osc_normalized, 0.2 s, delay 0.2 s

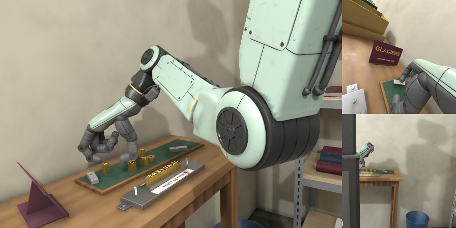R 528 -247 55, 4 2 -100, 92 38 4, 25, tips 22 24 129, 23 84 130, 8 53 89, -13 48 80. Base. Camera 153 254 285, 38 -91 -19, -93 -37 -6

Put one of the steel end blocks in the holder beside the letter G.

[0.105, -0.001, -0.019, 0.006, -0.008, 0.227, 0.76, 0.001, -0.011, 0.003, 0.000, 0.000, 0.000, 0.000, 0.000, 0.000, 0.000, 0.000, 0.000, 0.000, 0.000, 0.000]
